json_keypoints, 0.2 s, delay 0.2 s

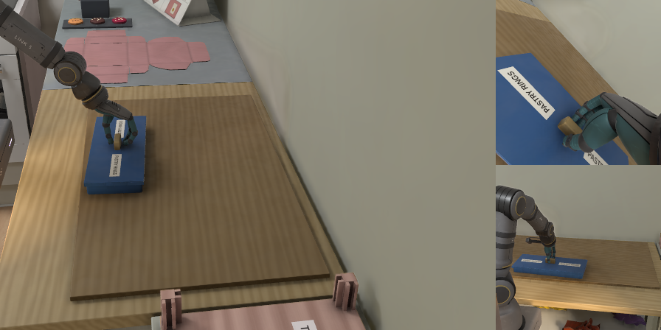R 472 -63 923, -5 1 -100, 100 -5 -5, 23, tips 12 19 105, 18 54 105, 3 54 104. Base. Camera 526 -1476 1661, 16 85 -50, 99 -17 3
{"arm": {"points": [477.7, -64.2, 1043.2, 450.4, -61.9, 924.4, 493.1, -64.0, 922.3], "thumb": [11.6, 18.6, 105.2], "index": [17.6, 53.9, 105.0], "middle": [3.0, 54.1, 104.5]}, "base": [0.0, 0.0, 0.000]}

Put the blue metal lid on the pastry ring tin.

{"arm": {"points": [473.6, -63.9, 1089.3, 439.8, -61.2, 970.8, 495.8, -63.9, 968.0], "thumb": [12.2, 13.7, 103.9], "index": [17.6, 62.7, 105.0], "middle": [3.0, 63.4, 105.0]}, "base": [0.0, -0.1, 0.000]}
